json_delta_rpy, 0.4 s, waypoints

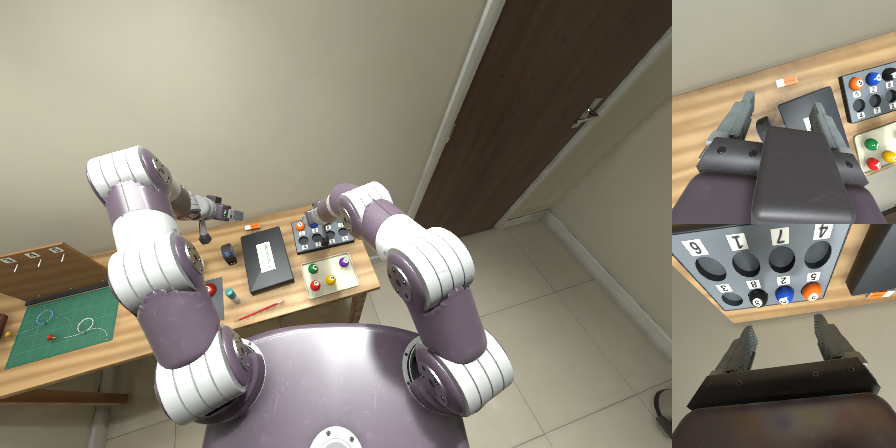R 587 56 133, 53 18 -83, -32 95 1, 80. L 566 358 188, 51 -11 -85, -20 -98 1, 80. Base. Camera 16 1 915, 57 -1 -82, -2 -100 0

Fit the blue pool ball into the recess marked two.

{"right": {"position": {"x": -39.2, "y": -18.2, "z": 16.2}, "rotation": {"roll": -0.2, "pitch": 0.5, "yaw": 0.0}}, "left": {"position": {"x": -0.1, "y": -0.1, "z": 0.2}, "rotation": {"roll": 0.1, "pitch": 0.0, "yaw": 0.0}}, "base": {"forward": 0.1, "left": 0.0, "turn_left": 0.0}}
